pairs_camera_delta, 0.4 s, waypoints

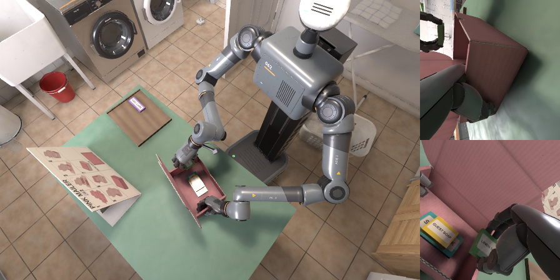R -107 105 1053, -6 37 93, -79 55 -27, 46, tips 17 12 124, 26 74 125, 6 75 125, -15 72 120. L -19 336 1054, -49 69 53, 56 72 -41, 4, tips 13 -41 122, 25 -61 123, 6 -61 124, -14 -61 121. Base. Camera 1124, -1 -42 -91

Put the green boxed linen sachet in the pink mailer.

R: position x=+42 y=+77 z=-10 rotation rx=+0.1 ry=+1.5 rz=+3.2 grip=-14 thumb thumb_x=+1 thumb_y=+20 thumb_z=-3 index index_x=-1 index_y=-12 index_z=-2 middle middle_x=+0 middle_y=-7 middle_z=-2 ring ring_x=+0 ring_y=-1 ring_z=+0 | L: position x=+1 y=+4 z=+8 rotation rx=+0.1 ry=+0.4 rz=-0.2 grip=-4 thumb thumb_x=+7 thumb_y=-27 thumb_z=-13 index index_x=-1 index_y=+14 index_z=-5 middle middle_x=+0 middle_y=+9 middle_z=-3 ring ring_x=+0 ring_y=+4 ring_z=-1 | base forward=+0 left=+0 turn_left=+0.0
